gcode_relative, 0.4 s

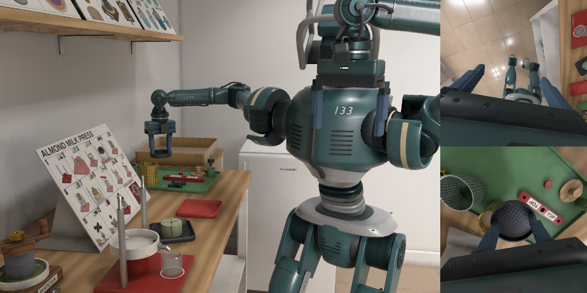R 65 -696 127, 1 -1 -100, -95 30 -1, 57. L 375 182 362, 0 0 -100, 0 -100 0, 110. Base. Camera 1111 502 491, -74 -64 -21, -65 76 0

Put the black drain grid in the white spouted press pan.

T1 G91 G1 X76.0 Y58.7 Z5.2 A0.0 B0.0 C0.0 S60.1
